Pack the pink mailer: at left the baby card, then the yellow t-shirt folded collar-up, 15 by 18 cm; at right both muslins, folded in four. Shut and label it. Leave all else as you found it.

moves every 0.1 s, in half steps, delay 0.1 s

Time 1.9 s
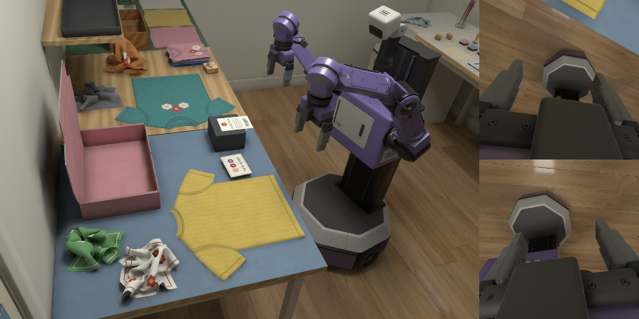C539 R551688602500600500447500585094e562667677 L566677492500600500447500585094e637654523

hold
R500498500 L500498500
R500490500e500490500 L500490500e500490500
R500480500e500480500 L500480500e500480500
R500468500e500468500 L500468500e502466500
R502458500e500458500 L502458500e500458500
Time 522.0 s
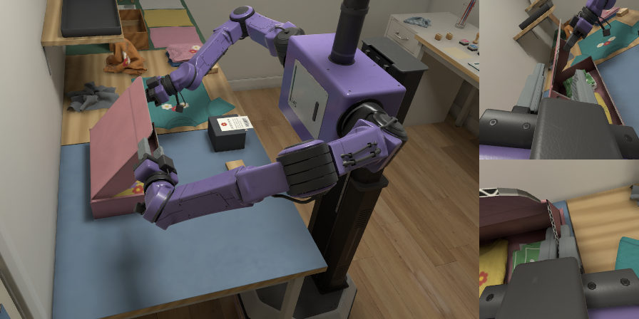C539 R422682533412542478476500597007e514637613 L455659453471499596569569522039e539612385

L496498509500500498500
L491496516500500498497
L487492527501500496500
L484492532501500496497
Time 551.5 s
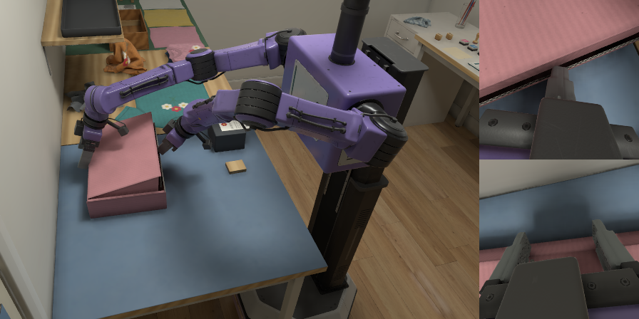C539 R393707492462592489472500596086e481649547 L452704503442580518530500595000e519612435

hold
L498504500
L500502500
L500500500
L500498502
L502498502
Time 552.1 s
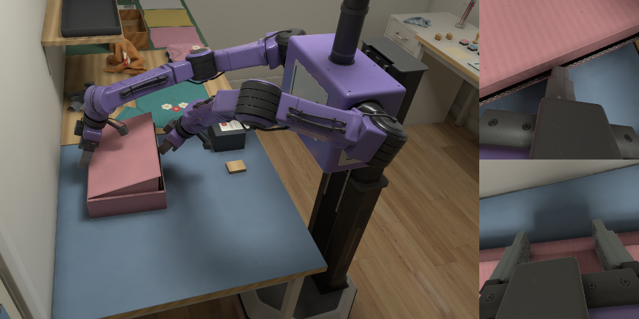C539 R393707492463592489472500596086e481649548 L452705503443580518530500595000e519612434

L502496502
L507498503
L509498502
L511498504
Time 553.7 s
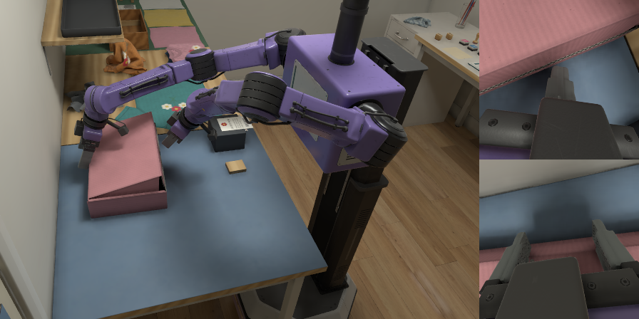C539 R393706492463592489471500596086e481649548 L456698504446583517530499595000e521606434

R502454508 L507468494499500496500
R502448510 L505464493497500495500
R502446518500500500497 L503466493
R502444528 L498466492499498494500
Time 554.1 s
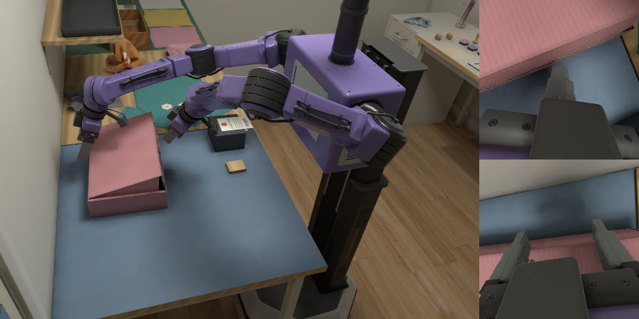C539 R393698494463592489471500596083e480646552 L457692503448584516530500595000e522603432

R503444544e499488545 L494468489499498494500
R506446558 L487470486499498494500
R507450564500500500497 L485476487499498494500
R512458567 L482484489499498494500
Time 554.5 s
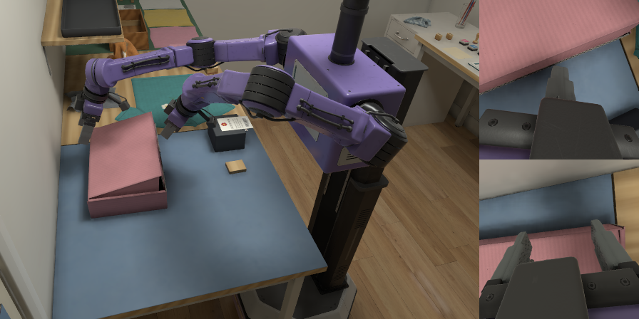C539 R394688503462592488471500596080e480643562 L455687501451586515529499596000e523601430

R516468566500498500497 L480492490498496492500
R522474567e516500566 L475496489496496493500
R524478569500496498497 L471498490496496493500
R531482569502496498500 L469500490497496495500
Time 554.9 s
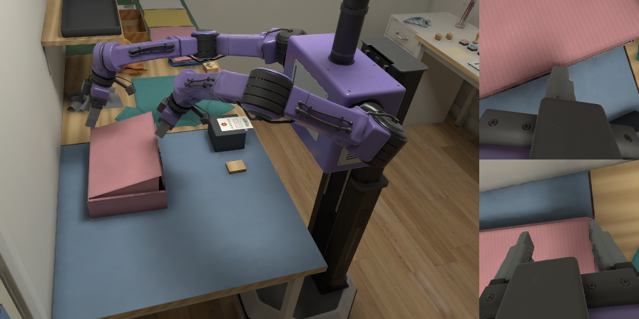C539 R397682515462592488470500595074e483642574 L451685499455588512526500596000e522603430

R535486570502494500497 L471500490499498494500
R540492567500494500500 L473500489499498496500
R544494565500494500497 L478500490
R552498563500494498500e543500571 L480506492
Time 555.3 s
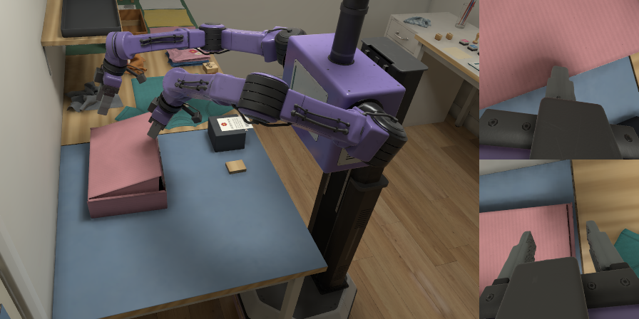C539 R404680527462592487467500594068e489641587 L446686497458590511525500597000e521606431

R558500562500492498497 L482510493
R559502559500492498500 L485518495
R556500552500494498497 L489522496
R540500535500496498500 L493524497500500500500
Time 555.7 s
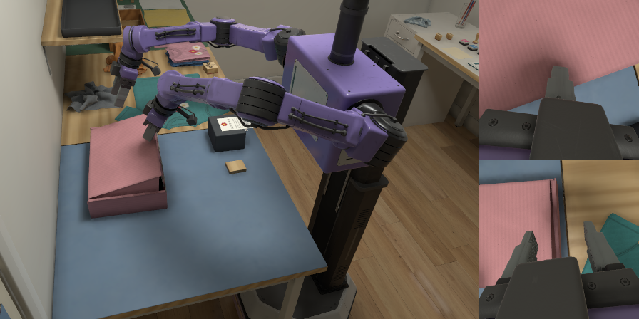C539 R414680538463592485463500593062e498640600 L443688496458590511525500597000e520609432

R522502518 L498524498
R507502505 L502528500
L504530499
L504532499
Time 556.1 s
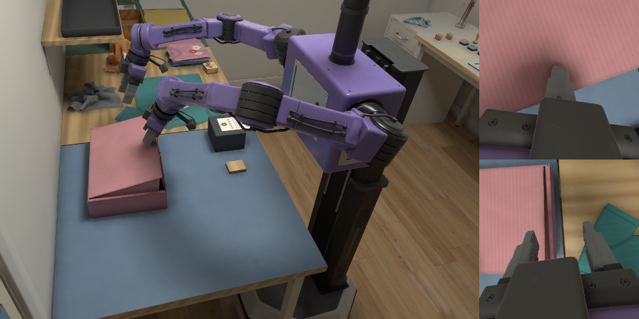C539 R417680540464592485462500592062e501639603 L443693496458590512525499597000e519612433

L504530501
L504530501
L504528501
L504526501
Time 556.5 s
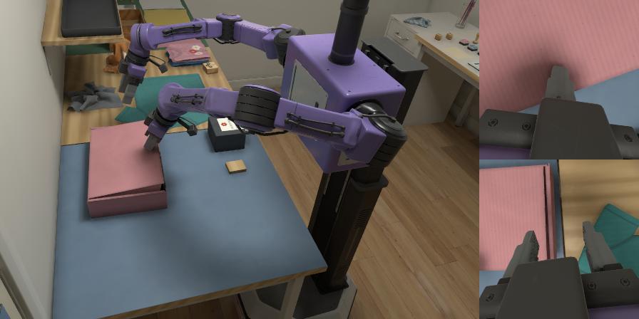C539 R417680540464592485462500592062e500639602 L444698496457590511525500597000e519614433

L502524502
L502518502
L502512500
L502508500
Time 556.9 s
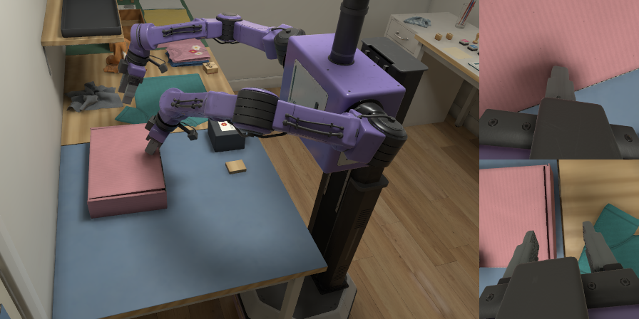C539 R417680540464592485462500592062e500639602 L444701497457590511525500597000e518616434

hold
L500502500
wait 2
L500502500
hold
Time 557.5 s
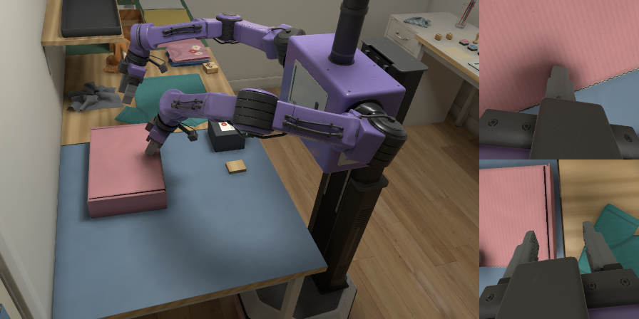C539 R417680540464592485462501592062e500639602 L444702497457590511525500597000e518616434

L500506500
L500508500
L500508500
L500506500
hold
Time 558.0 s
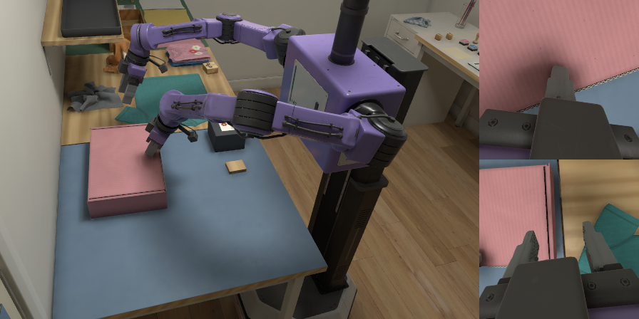C539 R417680540464592485462500592062e500639602 L444703497457590511525500597000e518617434

hold
hold
R504500501500498502500 L500498500
R509498504 L500492500
R516496509498496502500 L502484500
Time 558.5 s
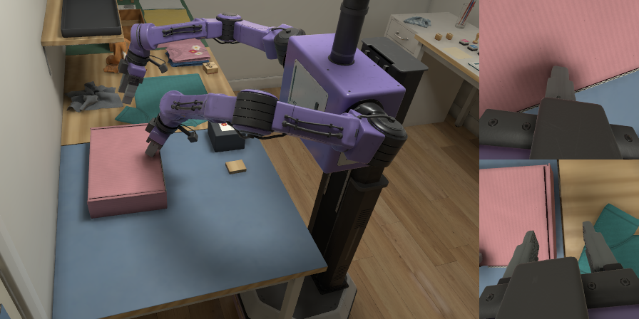C539 R418680540464592485461500592062e501639603 L444703497458590511525500597000e518617434

R523494512496494503500 L502474498
R531494512497492505500 L502468498
R536494515495492505500 L502466498
R538496517495492505500 L501468496
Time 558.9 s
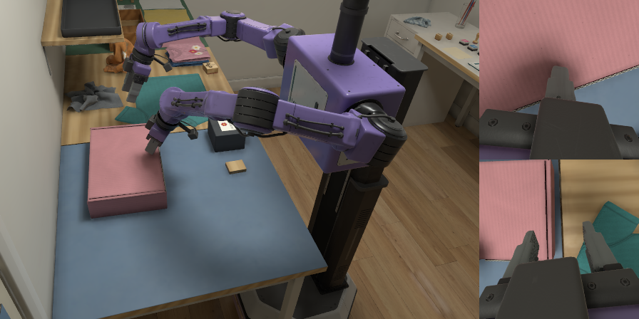C539 R422679542462591482458501591062e506637608 L445698496457590511525500597000e519614433

R539498519493492504497 L502470491
R543498520491490504500 L502470479500502502500
R550500523489490504500 L505472466501504504500
R558500525487490505500 L508470449501506506500
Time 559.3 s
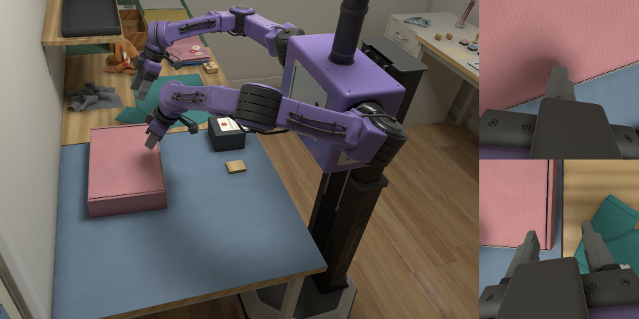C539 R429679546461589475453504588059e516633615 L445693494457590512526500597000e520610429

R563500528485488507500 L511470436502508508500e522462436
R567498529483488508500 L512470428504510507500
R572498530481486506497e597446527 L514474428504510507500
R573500528480488504500e598448521 L511478434504508507500
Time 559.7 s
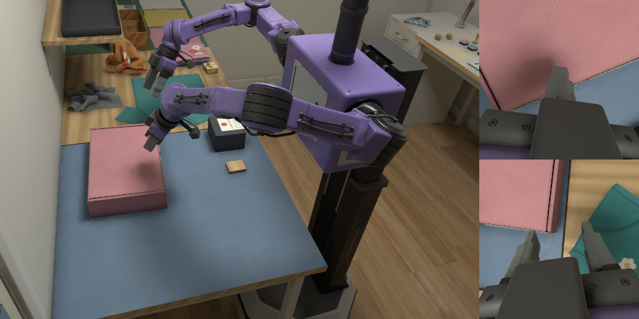C539 R440679550459584464446509584059e532625621 L447688483454587515530500595000e524604416

R571500526478488504500 L509484445501506506500
R570500522478490504500 L505488464501504504500
R570500522476490503500 L504494481
R570502520475490499500
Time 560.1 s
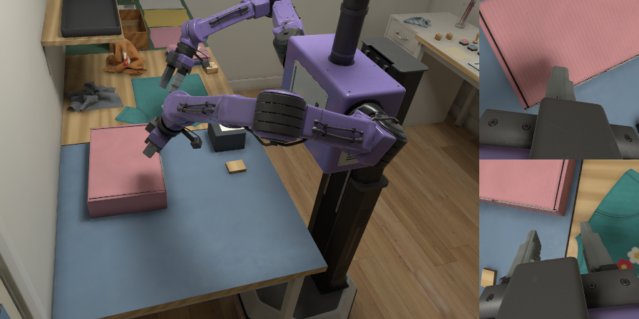C539 R453679555459577451440518578056e549618622 L448685474451585518534499594000e528602409

R569506519473490497497
R571508516473492495500 L500500498
R571510516472492493500
R572510514470494492500
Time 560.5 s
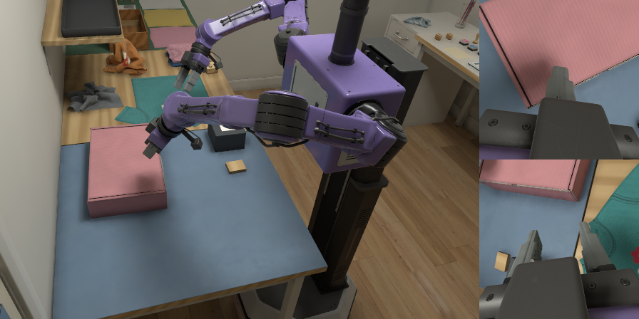C539 R466680558463568437437531571053e564620622 L448685473451585518534500594000e528602408

R572512514467494490500 L500500500
R570512514467496488500
R564512515469496488500
R545508511480498492500
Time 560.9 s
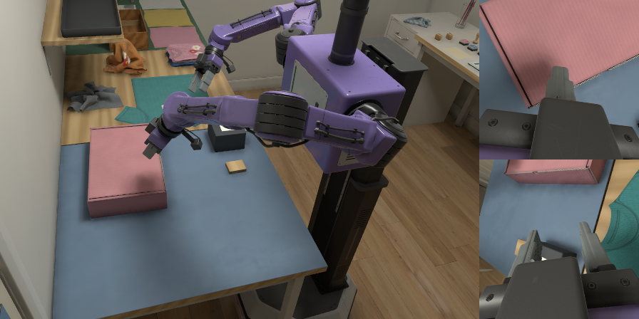C539 R479682561468556424437548562053e575625619 L448685473451585518534500594000e528602409

hold
R506502501
hold
hold
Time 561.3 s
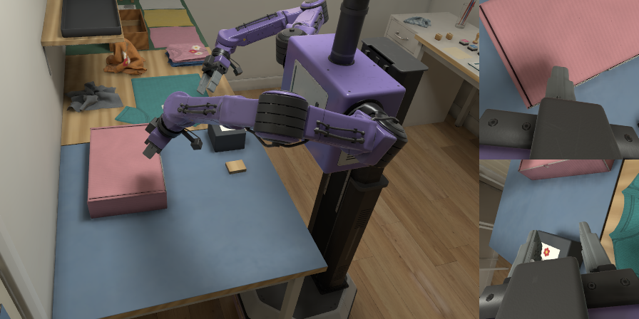C539 R483683562470552420438553558053e578625618 L448685473451585518534500594000e528602409

R524506505489500496497
R548510513480502492500
R563514518473504489500
R565514517473506489500e539494480
